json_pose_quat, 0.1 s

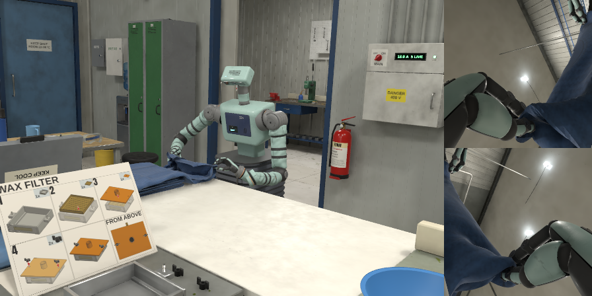R 502 -151 881, 92 40 -2, -23 56 80, 0, tips 13 30 106, 19 42 106, 5 43 106. L 500 174 881, 93 -38 -2, 22 56 -80, 0, tips 13 -30 105, 18 -43 106, 2 -41 106. Base. Camera 2064 1620 1386, -73 -66 -19, -67 74 3
{"right": {"position": [0.502, -0.151, 0.881], "rotation": [0.550, 0.182, 0.689, 0.435], "gripper": 0.000, "thumb": [0.013, 0.030, 0.106], "index": [0.019, 0.042, 0.106], "middle": [0.005, 0.043, 0.106]}, "left": {"position": [0.500, 0.174, 0.881], "rotation": [0.556, -0.188, 0.687, -0.428], "gripper": 0.000, "thumb": [0.013, -0.030, 0.105], "index": [0.018, -0.043, 0.106], "middle": [0.002, -0.041, 0.106]}, "base": [0.000, 0.000, 0.000]}

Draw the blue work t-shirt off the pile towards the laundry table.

{"right": {"position": [0.498, -0.151, 0.880], "rotation": [0.556, 0.178, 0.684, 0.437], "thumb": [0.015, 0.054, 0.096], "index": [0.016, 0.026, 0.098], "middle": [0.004, 0.034, 0.101]}, "left": {"position": [0.495, 0.174, 0.878], "rotation": [0.562, -0.184, 0.682, -0.429], "thumb": [0.015, -0.053, 0.096], "index": [0.016, -0.027, 0.099], "middle": [0.004, -0.032, 0.101]}}
